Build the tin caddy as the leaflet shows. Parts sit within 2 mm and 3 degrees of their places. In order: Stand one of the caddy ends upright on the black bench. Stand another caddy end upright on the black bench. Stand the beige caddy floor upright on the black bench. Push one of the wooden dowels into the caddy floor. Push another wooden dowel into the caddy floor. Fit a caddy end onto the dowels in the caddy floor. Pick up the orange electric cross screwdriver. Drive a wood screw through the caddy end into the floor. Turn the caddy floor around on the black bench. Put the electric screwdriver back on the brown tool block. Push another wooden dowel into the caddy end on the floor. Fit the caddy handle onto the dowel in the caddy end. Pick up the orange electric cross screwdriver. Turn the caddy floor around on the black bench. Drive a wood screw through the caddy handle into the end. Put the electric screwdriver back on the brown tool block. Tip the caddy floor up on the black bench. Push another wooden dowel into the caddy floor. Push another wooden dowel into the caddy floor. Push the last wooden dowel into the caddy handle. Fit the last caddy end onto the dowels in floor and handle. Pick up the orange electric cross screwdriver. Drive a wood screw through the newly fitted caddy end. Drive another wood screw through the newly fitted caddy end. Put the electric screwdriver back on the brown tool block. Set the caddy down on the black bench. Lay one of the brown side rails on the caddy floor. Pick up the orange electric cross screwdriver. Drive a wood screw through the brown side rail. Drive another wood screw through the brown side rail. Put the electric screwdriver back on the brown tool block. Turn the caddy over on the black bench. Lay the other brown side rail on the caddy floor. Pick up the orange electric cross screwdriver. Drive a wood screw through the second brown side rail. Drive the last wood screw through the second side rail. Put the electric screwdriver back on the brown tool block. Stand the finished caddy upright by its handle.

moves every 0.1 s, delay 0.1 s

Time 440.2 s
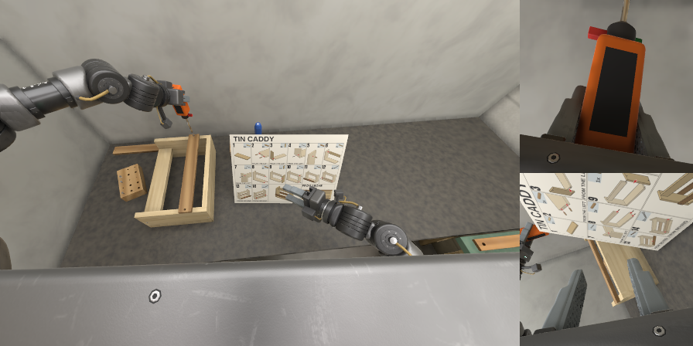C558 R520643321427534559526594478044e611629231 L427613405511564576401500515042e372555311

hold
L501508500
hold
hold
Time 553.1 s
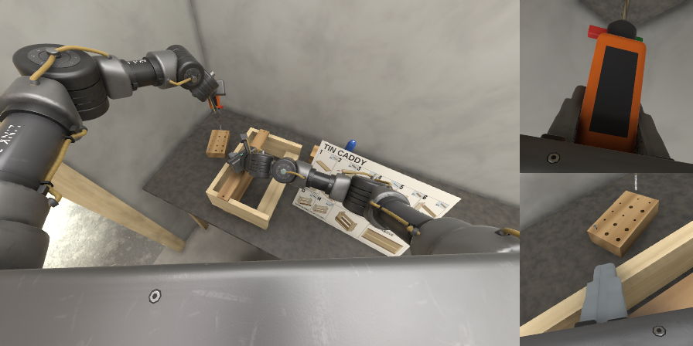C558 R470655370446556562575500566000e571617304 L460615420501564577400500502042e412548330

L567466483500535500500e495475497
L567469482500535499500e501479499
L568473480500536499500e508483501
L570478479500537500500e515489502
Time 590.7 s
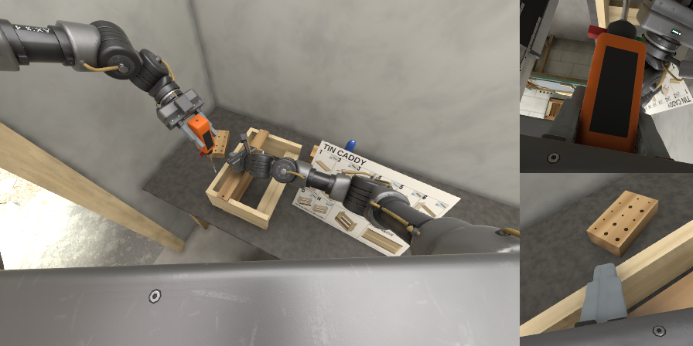C558 R470656370446556562576500566000e570617304 L466600335560565452562500578042e384525316

L516502457e487505493
L511511473e495510499
L505515488e499511502
L501514497e502508503
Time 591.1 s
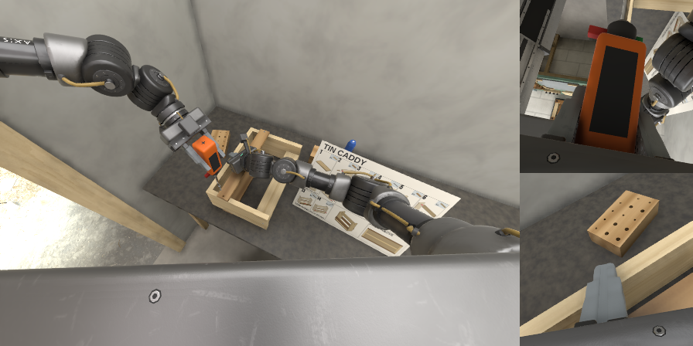C558 R470656370446556562576500566000e570617304 L471602319559564452563500578042e381528315

L499508501
hold
L500500500
hold
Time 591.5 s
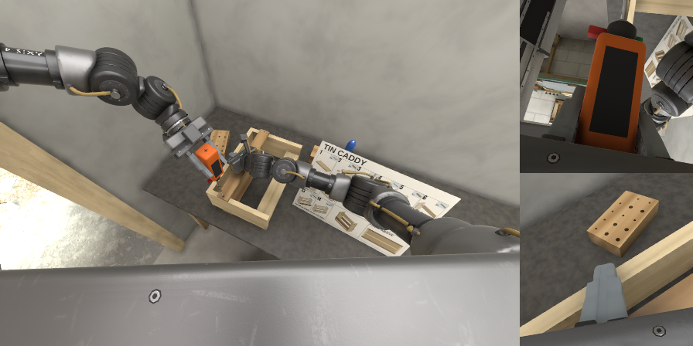C558 R470656370446556562576500566000e571617304 L471605319560564452563500578042e382529316

hold
hold
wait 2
L500501501
L500503501499500499500
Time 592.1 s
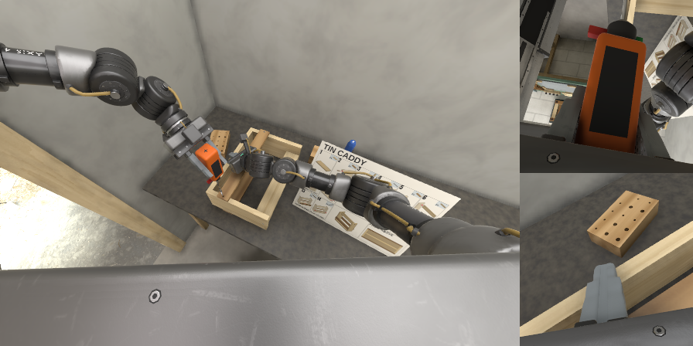C558 R470656370446556562576500566000e571617304 L471605319560564452563500578042e381529316

L500505501
L500506501
L500505501
L500504500
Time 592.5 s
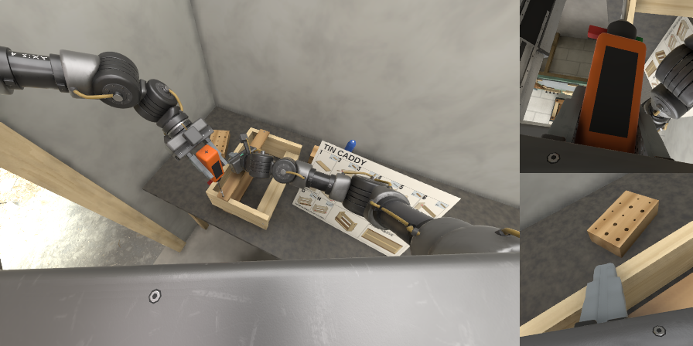C558 R470656370446556562576500566000e571617304 L471607319560563451563500578042e382531316

L500502500
hold
hold
L499503500
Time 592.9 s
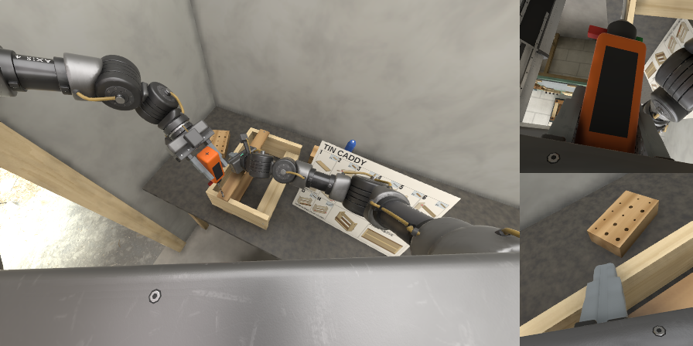C558 R470656370446556562576500566000e571617304 L471608319560563451563500578042e382532316

L500505500
L500504501
L500502501
hold
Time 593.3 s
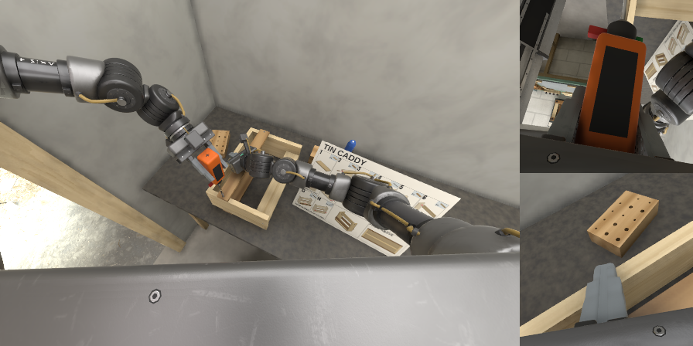C558 R470656370446556562576500566000e571617304 L471610319560563451563500578042e382533317

hold
L500500501
hold
L500501501
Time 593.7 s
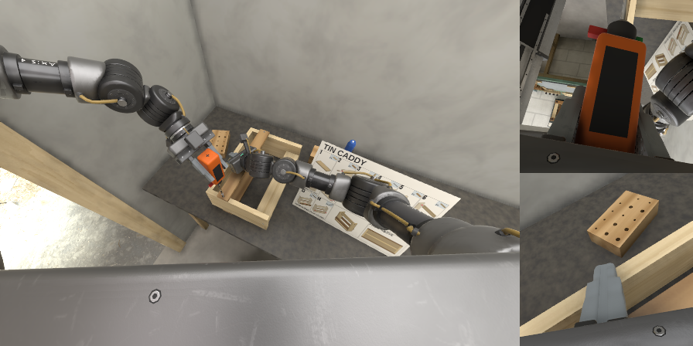C558 R470656370446556562576500566000e571617304 L471610319560563451563500578042e382533317

hold
hold
L499501500
L499502501
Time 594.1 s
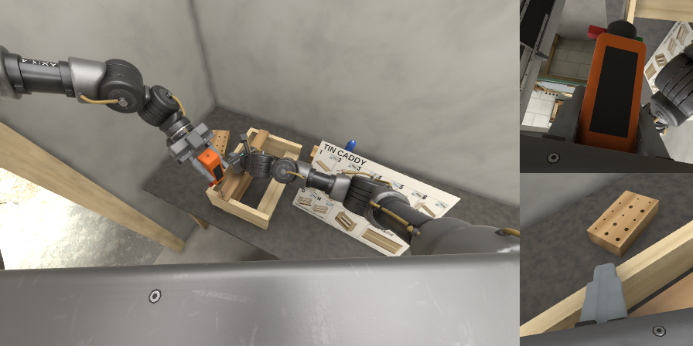C558 R470656370446556562576500566000e571617304 L471610319560563451563500578042e382533317

hold
L500503501
hold
hold
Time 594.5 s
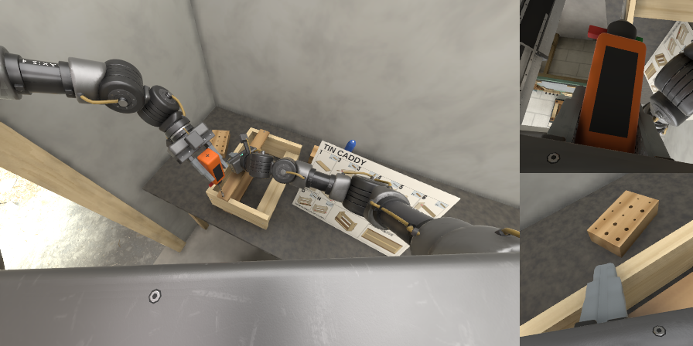C558 R470656370446556562576500566000e571617304 L471610319560564452563500578042e382533317

L500503500
L500504500
hold
hold
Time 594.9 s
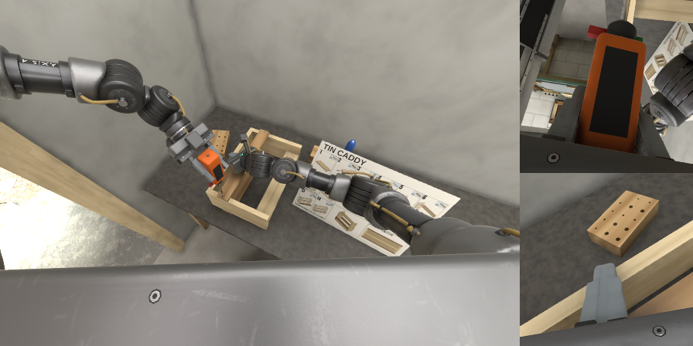C558 R470656370446556562576500566000e571617304 L471610319560564452563500578042e382533317

L500505501
hold
hold
L500505500
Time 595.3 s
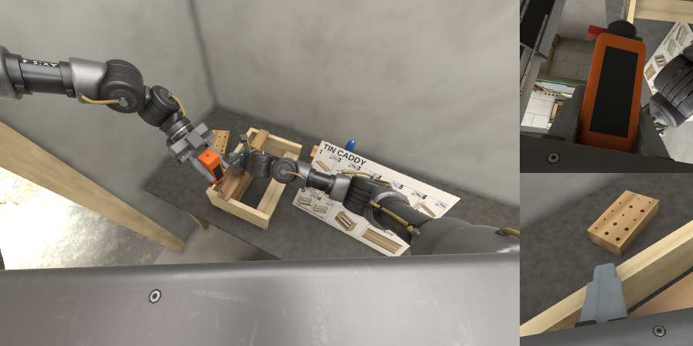C558 R470656370446556562576500566000e570617304 L471611319560564452563500578042e382533317

L500506500
hold
hold
hold
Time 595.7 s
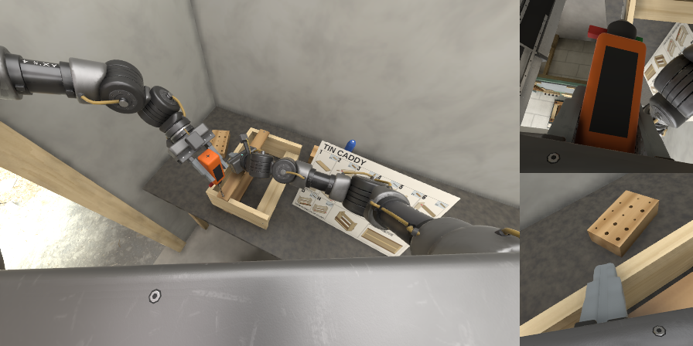C558 R470656370446556562576500566000e570617304 L471611319560564452563500578042e382533317

hold
hold
hold
hold
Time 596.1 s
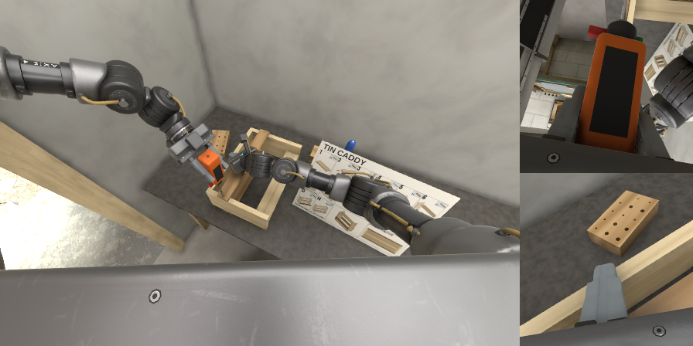C558 R470656370446556562576500566000e571617304 L471611319560564452563500578042e382534317

L500505500
hold
hold
L500505501
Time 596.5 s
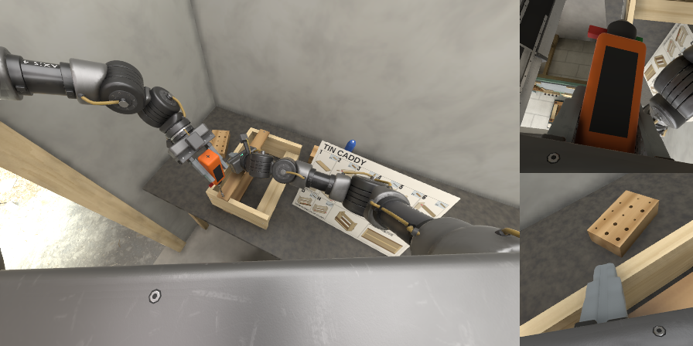C558 R470656370446556562576500566000e570617304 L471611319560564452562500578042e382534317

L500506501
hold
hold
L500506500
